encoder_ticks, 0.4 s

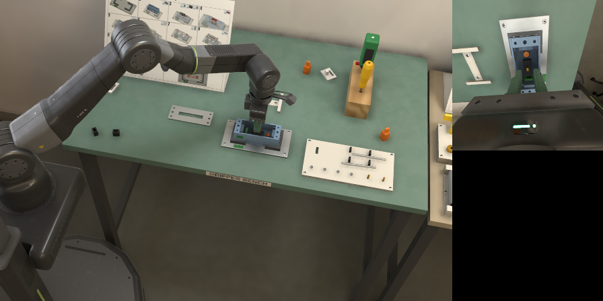R joints 54 66 43 0 71 36, 422 -601 74, 0 0 -100, -100 -1 0, 24. Torso joints 509. Base. Camera -688 -703 1432, 59 11 -80, 20 -98 2
2658,2794,2540,2050,2856,2457,24,509,0,0,2048

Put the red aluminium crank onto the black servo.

2620,2738,2630,2065,2847,2376,32,509,0,0,2048
